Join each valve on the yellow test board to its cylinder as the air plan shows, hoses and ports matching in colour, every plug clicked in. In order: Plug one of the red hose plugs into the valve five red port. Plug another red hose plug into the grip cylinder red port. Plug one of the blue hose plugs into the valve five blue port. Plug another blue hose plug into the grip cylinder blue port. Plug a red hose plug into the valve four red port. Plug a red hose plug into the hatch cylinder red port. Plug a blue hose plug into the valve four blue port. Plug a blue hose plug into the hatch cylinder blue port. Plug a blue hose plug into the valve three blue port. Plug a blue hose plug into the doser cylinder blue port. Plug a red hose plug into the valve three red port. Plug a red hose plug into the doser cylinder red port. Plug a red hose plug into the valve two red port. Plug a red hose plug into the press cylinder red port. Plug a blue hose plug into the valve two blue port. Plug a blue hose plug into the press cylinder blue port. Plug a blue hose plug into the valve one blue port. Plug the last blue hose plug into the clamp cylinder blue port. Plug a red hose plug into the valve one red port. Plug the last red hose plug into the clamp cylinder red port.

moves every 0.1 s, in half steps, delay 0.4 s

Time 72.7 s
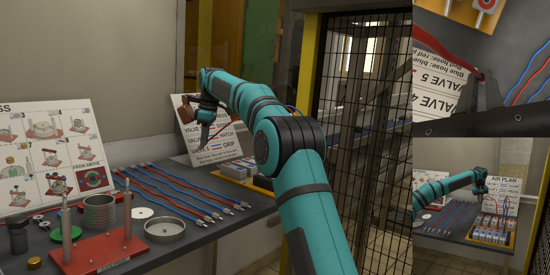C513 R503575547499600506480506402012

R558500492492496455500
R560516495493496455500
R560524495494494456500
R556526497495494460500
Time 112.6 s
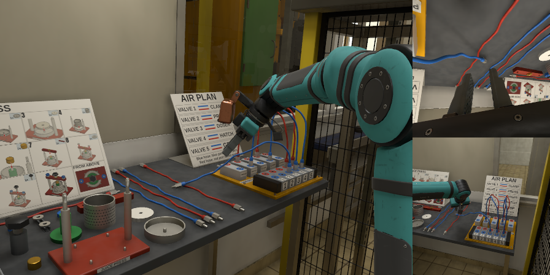C513 R512572497443581510487503401025

R441544516498484496500
R463542510498490498500
R484530503500494498500
R494516499
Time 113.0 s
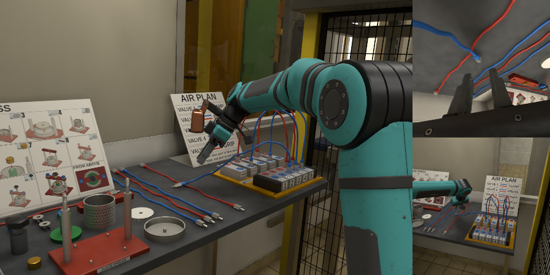C513 R494582503448585498505501400025

hold
R500498498
hold
hold
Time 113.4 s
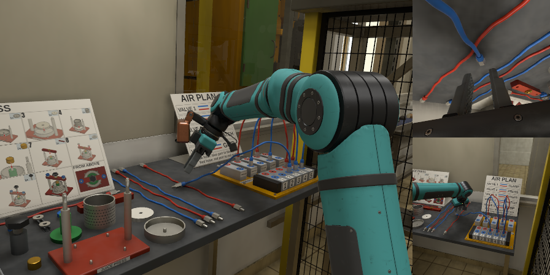C513 R487589505450586494512500401025

R498506498500506502500
R496522498500514504500
R494534495499518506500
R494538496500520506500
R494534496502518506500
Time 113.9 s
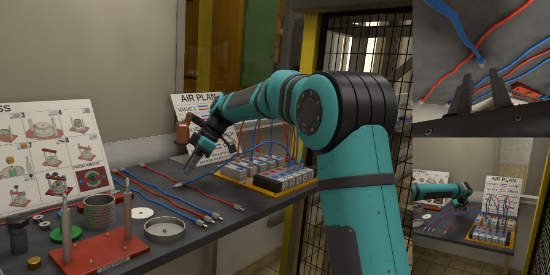C513 R487590505449586494511500401025

R496526496502516504500
R498514496500510502500
R500504496500506500500
hold
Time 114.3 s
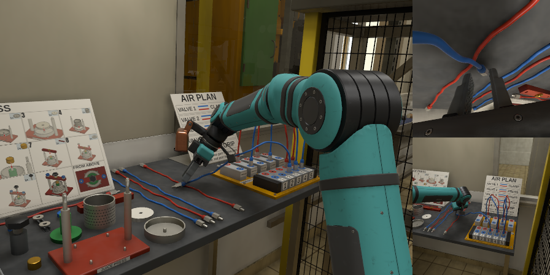C513 R486597505446584500499500400025

hold
hold
R500498498500500500475
hold
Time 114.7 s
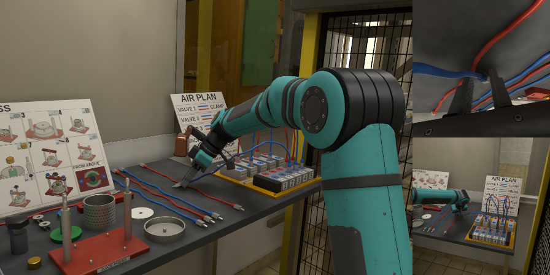C513 R485600504445584503494500400025

hold
R502496498
hold
hold
